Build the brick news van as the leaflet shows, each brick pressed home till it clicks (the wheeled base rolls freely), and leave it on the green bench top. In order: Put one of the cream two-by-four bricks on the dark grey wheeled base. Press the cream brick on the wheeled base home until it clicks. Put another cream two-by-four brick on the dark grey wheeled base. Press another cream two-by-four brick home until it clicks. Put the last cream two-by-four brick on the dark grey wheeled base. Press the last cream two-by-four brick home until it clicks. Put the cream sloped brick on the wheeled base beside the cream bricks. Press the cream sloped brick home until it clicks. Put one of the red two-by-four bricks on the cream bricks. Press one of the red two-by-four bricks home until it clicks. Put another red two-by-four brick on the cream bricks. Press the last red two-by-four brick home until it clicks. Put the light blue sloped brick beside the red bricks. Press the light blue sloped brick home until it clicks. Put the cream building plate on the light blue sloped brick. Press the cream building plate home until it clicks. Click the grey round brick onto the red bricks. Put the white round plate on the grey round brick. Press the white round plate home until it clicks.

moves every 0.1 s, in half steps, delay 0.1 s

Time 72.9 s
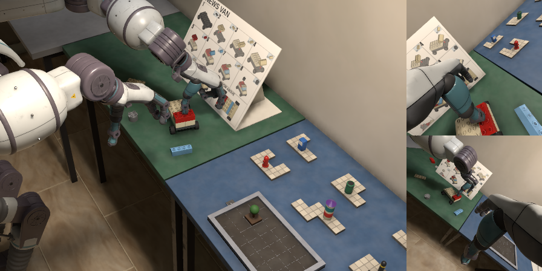C543 R460718489500600500575500566119t521486652i530630654m506630655e358665395 L502757560496600498405496470061t522498653i521387655m509446593e401700638

L493484499t504491501
L494474501
L495468506
L481474533501502496500t498504499
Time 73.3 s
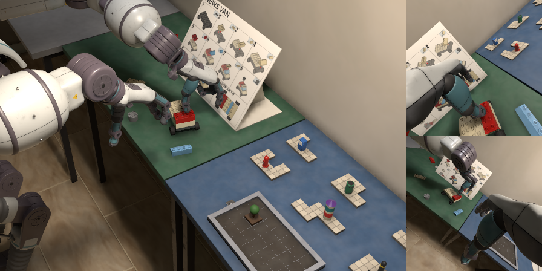C543 R461718489500600500575500566119t521486652i530630654m506630655e357666395 L501753560499600500405499469054t525491654i521387655m509446593e400697640

L467482566501508498500t497506499e461488571
L455492597500522500500t497506499e436494605
L448500610499536502500e418504621
L445508617499548502500e408520624
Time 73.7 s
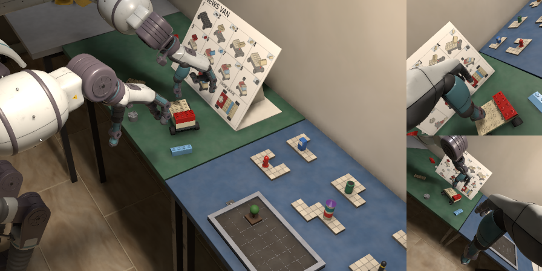C543 R461717489500600500575500566119t521486652i530630654m506630655e357665395 L493750577501600500401501483060t522497653i521387655m509446593e389696659

L443514616497554503500e400528618
L443514616497556503500e396528607
L444510614499558502500e398526592
L443512616499558502500e399530581
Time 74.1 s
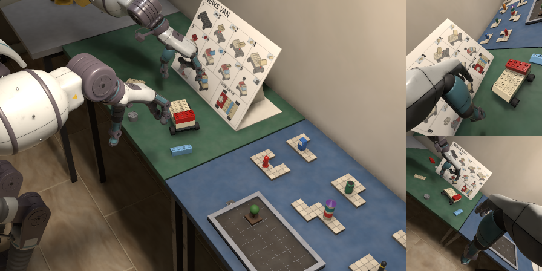C543 R461718489500600500575500566119t521486652i530630654m506630655e357666395 L480753603501600501404501527060t522497653i521387655m509446593e368701681

L443512616497558503500e409532565
L445512617497556503500e415536555
L446512615497556503500e424538544
L446514615497558503500
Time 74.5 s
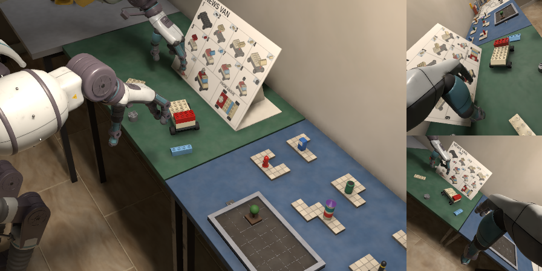C543 R461718489500600500575500566119t521486652i530630654m506630655e357666395 L469755627501600500421501561060t522497653i521387655m509446593e350708693

L450512616497558503500
L462512621499558504500
L478510623500558503500e498518499
L498510624500558503500
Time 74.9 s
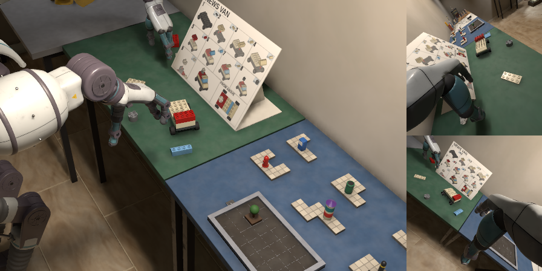C543 R461718489500600500575500566119t521486652i530630654m506630655e357666395 L462757651501600500452501588060t522497653i521387655m509446593e344715696

L516508621500556503500
L532508610499550504500
L542508598500544503500e598480442
L545508588502534501500e600472436
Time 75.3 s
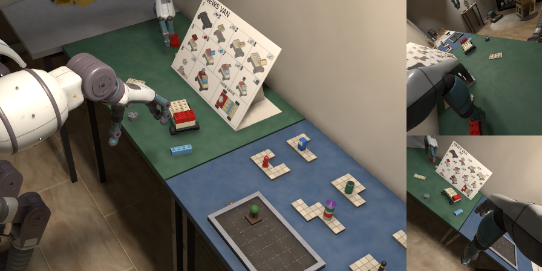C543 R461718489500600500575500566119t521486652i530630654m506630655e357666395 L469759673501600499483501599060t522497653i521387655m509446593e358715688

L544510579503522503500e598470430
L535514564503512503500e587476434
L523518539
L511516519503502500500
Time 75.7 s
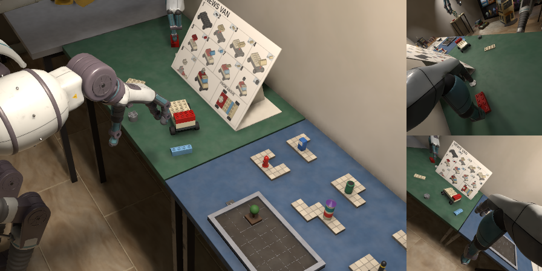C543 R461718489500600500575500566119t521486652i530630654m506630655e357665395 L475762684500600499491501600060t522497653i521387655m509446593e374710676

L502512507
L503506503
hold
hold
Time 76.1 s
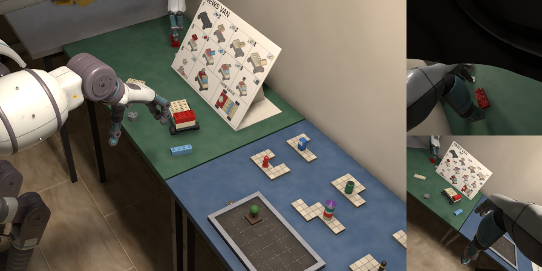C543 R461718489500600500575500566119t521486652i530630654m506630655e357666395 L475764685500600500491500600060t522497653i521387655m509446593e375711674

hold
hold
L496516502t499496500i500503500
L492532501500498500500t499493500i500506500
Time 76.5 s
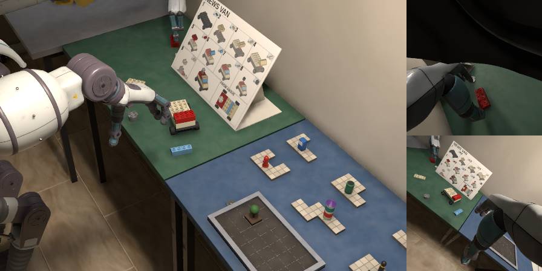C543 R461718489500600500575500566119t521486652i530630654m506630655e357666395 L475764685500600500491500600059t521497653i521388655m509446593e375711675

L492546501t500490500i500509500
L497542500t500489500i500510500
L500532500t500489500i500511500
L500516500t500490500i501510500
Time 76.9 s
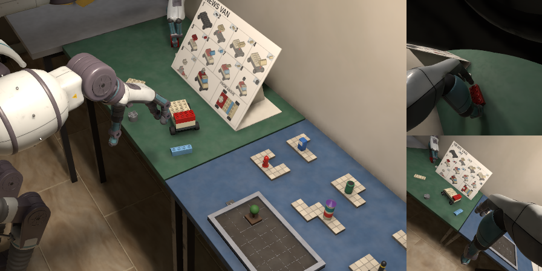C543 R461718489500600500575500566119t521486652i530630654m506630655e357666395 L474773685500600500490500599039t521483653i521401655m509446593e373716675

L500504500t500494500m500500499
Lt501484498i502517498m500500496
Lt503473495i504527495
Lt503471494i504529494m500500496
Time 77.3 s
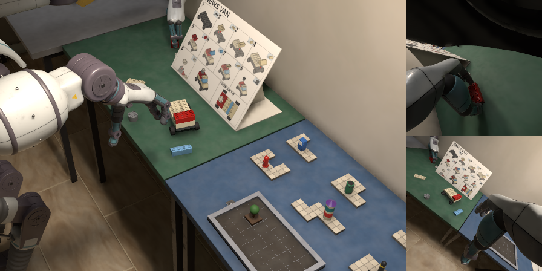C543 R461718489500600500575500566119t521486652i530630654m506630655e357666395 L474773685500600500490500599036t521481653i521403655m509446589e373716675

L500502500t502469494i504531494m500500496
Lt502471494i504530494m500500496
L500500500t502473495i504528495m500500496
L500490500t502475495i503526495m500500496
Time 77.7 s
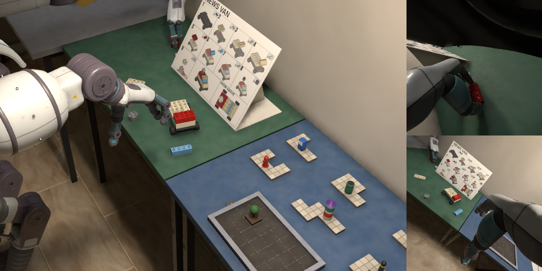C543 R461718489500600500575500566119t521486652i530630654m506630655e357666395 L474773685500600500490500599036t521480653i522403655m509445584e373716675

L498474499t502476496i503525496m500500496
L486452486500496500500t502477496i503524496m500500496e465480534
L467442471500492500500i503523496m500499497
L448452456500484500500t501478496
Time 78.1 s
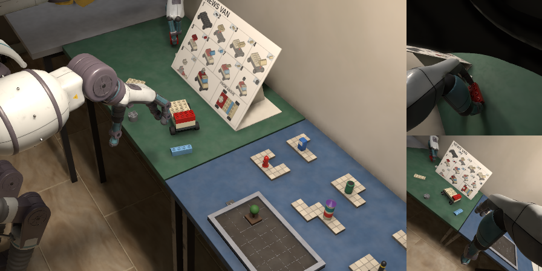C543 R461718489500600500575500566119t521486652i530630654m506630655e358666395 L470764681500600501486499599036t521481653i521403654m509445579e367713681

L437474447500474500500
L435486437498466499500i503522497e382518570
L439488420497458500500e386512559
L446488401496452499500e397506548
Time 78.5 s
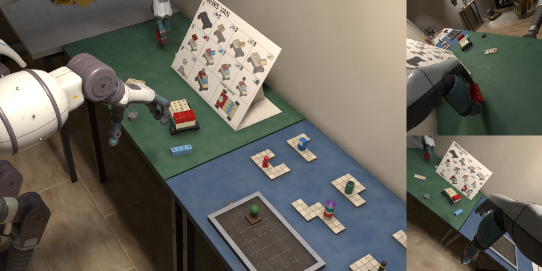C543 R461718489500600500575500566119t521486652i530630654m506630655e357666395 L459760670500600502466498594036t521481653i521403655m509444579e345715695

L467490384498448499500e425500532
L492488376498444499500t502479497e461490517
L519486371497444497500e493478505
L535488374497444497500
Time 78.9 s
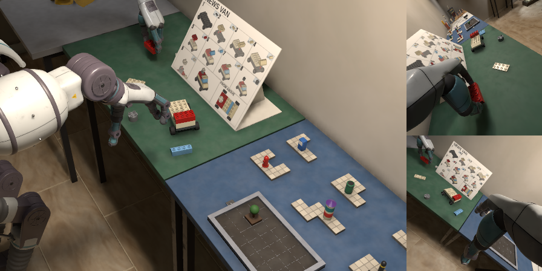C543 R460718489500600500575500566119t521486652i530630654m506630655e357666395 L456758646499600501433498574036t522481653i521403655m509444579e336713700

L543486376498444496500
L545488377500444497500
L545486377500444497500e572460468
L545486377500444497500e582460458
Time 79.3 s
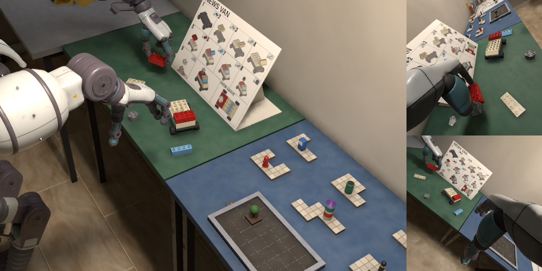C543 R461718489500600500575500566119t521486652i530630654m506630655e358665395 L464755621499600500410499543036t522481653i521403655m509444579e347706695

L546486375501444496500e595468446
L546486375501444496500e608476430
L546488375501444496500e612478418
L546486375503444497500e617476402
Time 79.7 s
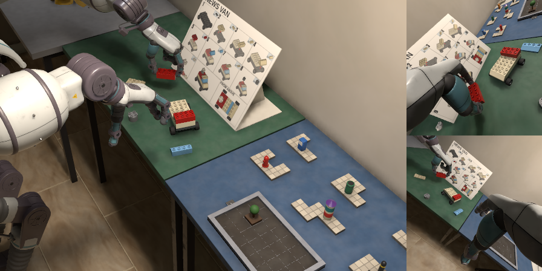C543 R461718489500600500575500566119t521486652i530630654m506630655e358666395 L474753593499600500400499501036t522481653i521403655m509444579e367700682

L546488375501446498500e615478389
L545488377501450498500e608478381
L540492389503464497500e590486391
L534500404503480497500e571494405
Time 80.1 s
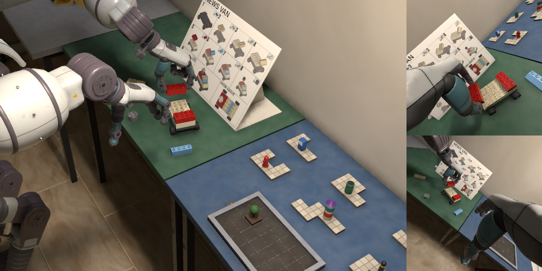C543 R461718489500600500575500566119t521486652i530630654m506630655e358665395 L481751572499600500404499473036t522481653i521403655m509444579e388696659

L523508436501492498500
L512512469
L503514493
L500508497
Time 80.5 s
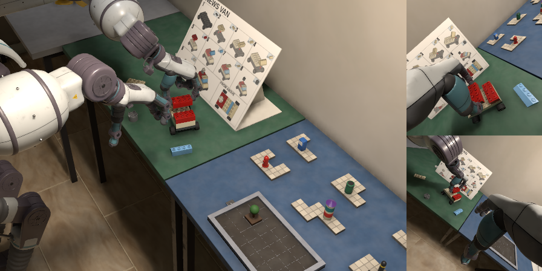C543 R461718489500600500575500566119t521486652i530630654m506630655e358665395 L485753564499600500405500469036t522481653i521403655m509444579e394697651

hold
hold
hold
hold
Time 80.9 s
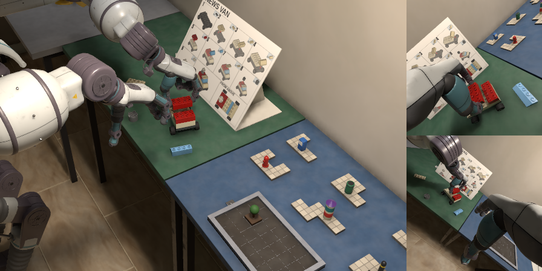C543 R461718489500600500575500566119t521486652i530630654m506630655e357665395 L485753563500600500405500470036t522481653i521403655m509444579e394697651

hold
L500504500497500500500
L498510496496500499500
L498518496496500499500
L499520494
L501518496
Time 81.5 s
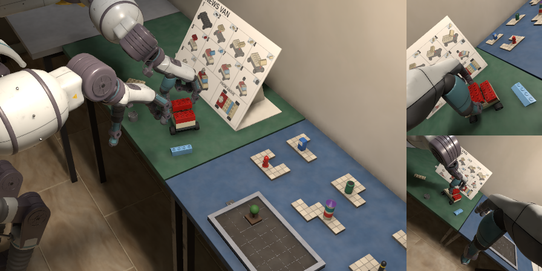C543 R461718489500600500575500566119t521486652i530630654m506630655e357665395 L484756563500600498405499470036t522481653i521403655m509444579e394700652

L501514496
L501510498t500479497
L501508498
L501508498
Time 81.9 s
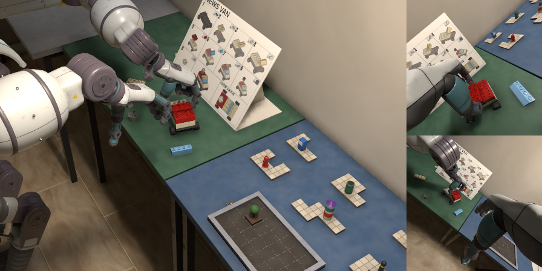C543 R461718489500600500575500566119t521486652i530630654m506630655e357665395 L485758562500600498405499470037t521481653i521403655m509444579e394702651

L501510498
L501510498
L500512500
L500512500
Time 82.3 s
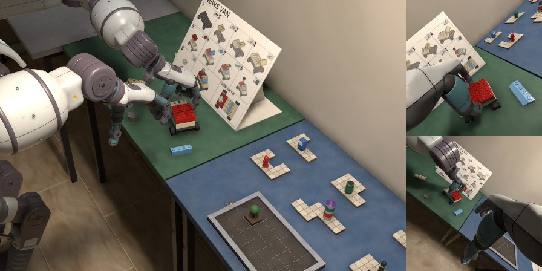C543 R460717489500600500575500566119t521486652i530630654m506630655e357665395 L485760562500600498405500470037t521481653i521403655m509444579e394703651

hold
hold
Lt502480497i503520497
L500508500t501491499i501510499
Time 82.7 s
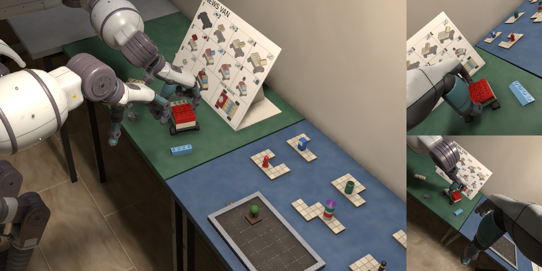C543 R460718489500600500575500566119t521486652i530630654m506630655e357665395 L485760562500600498405500470037t521481653i521403655m509444579e394703651

L500506500t500501500i499500500e500494500
L500502500i500499500
L500500500
L500494500t500501500
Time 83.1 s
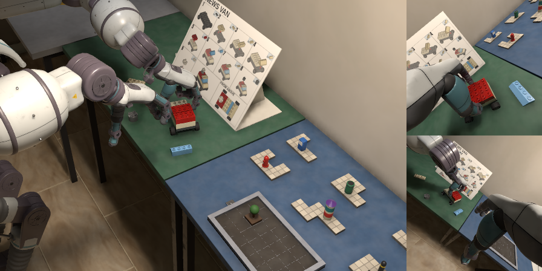C543 R461718489500600500575500566119t521486652i530630654m506630655e358665395 L485760561500600498405499470040t521483653i521401655m509444579e394702651

L499488502i500499500
L500472503t500505500i500495500m500500501
L506460502t500508500i500491500m500501507
L529466508t500510500i500490500m500502509
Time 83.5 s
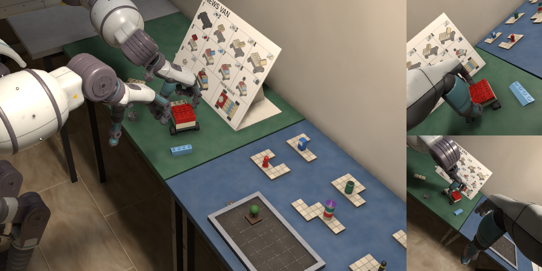C543 R461718489500600500575500566119t521486652i530630654m506630655e358665395 L485755562500600498405500469047t521488653i521396655m509445581e394700651

L553484514503500500500t501510500i501491500m500501509e512486479
L568500521i500495500m500500507e514492476
L565508519503500500500e514498476
L541516513
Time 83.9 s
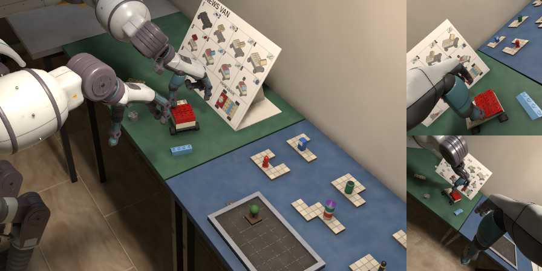C543 R461718489500600500575500566119t521486652i530630654m506630655e358665395 L495753565500600499405500470059t521497653i521387655m509446591e397698646

L518518507m500500501
L507524503
L507530503501500498500
L509536502
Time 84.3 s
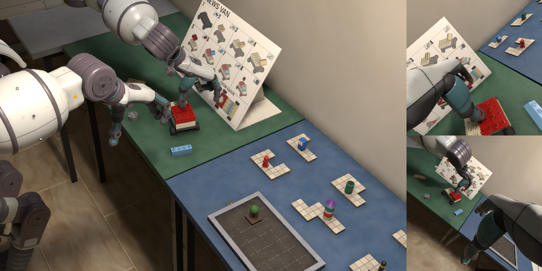C543 R460717489500600500575500566119t521486652i530630654m506630655e357666395 L500756566500600499405499470062t521499653i521387655m509446592e398700645

L509544502
Lt501496501
L503538505t501494501
hold
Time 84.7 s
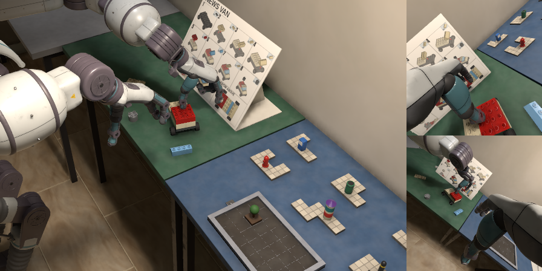C543 R460717489501600500575500566119t521486652i530630654m506630655e357666395 L501757566496600498405496470065t520502652i521387655m509446592e398702644

Lt502492502
hold
L503534503t503491502
Lt503490502
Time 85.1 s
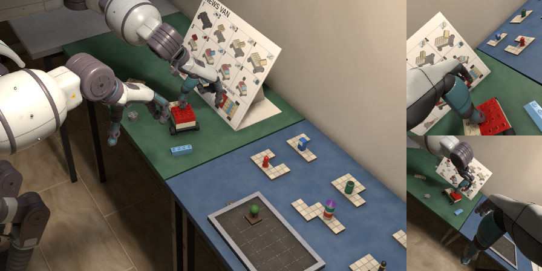C543 R460717489501600500575500566119t521486652i530630654m506630655e358666395 L501757566496600498405495470065t520502653i521387655m509446592e398702644

Lt503489502
Lt504488502
L500528503t504487502
L497516503
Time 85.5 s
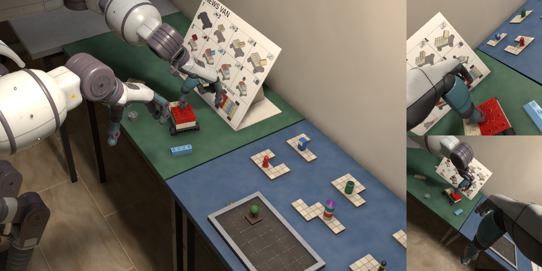C543 R460717489501600500575500566119t521486652i530630654m506630655e357666395 L500757566496600498405495470064t520501653i521387655m509446592e398702644

L496504502t503487501e493490512
L493490499
L493478499t502489501
L496472499
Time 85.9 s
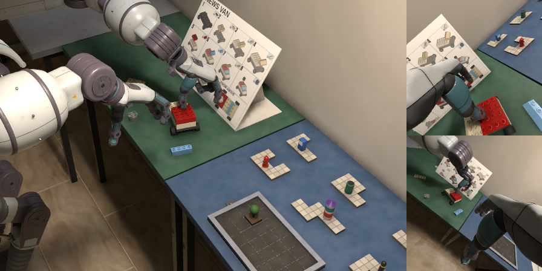C543 R461718489500600500575500566119t521486652i530630654m506630655e357666395 L499755566498600499405498470054t523492654i521387655m509446592e397699645

L491470480t499504500
L482470449t497509499e510478478
L470478417e520480459
L460488396t498505499e525484446
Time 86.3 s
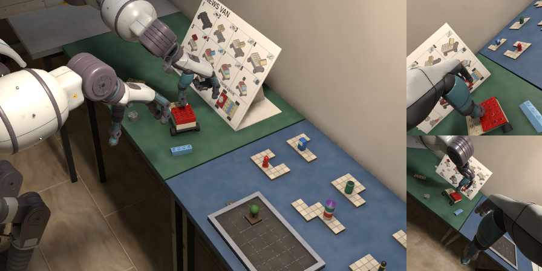C543 R461717489500600500575500566119t521486652i530630654m506630655e358665395 L496749557500600500405500470058t522495654i521387655m509446592e399695641

L456506385500502500500t500503500e528500440
L458518389e528504433
L466542411
L480564445
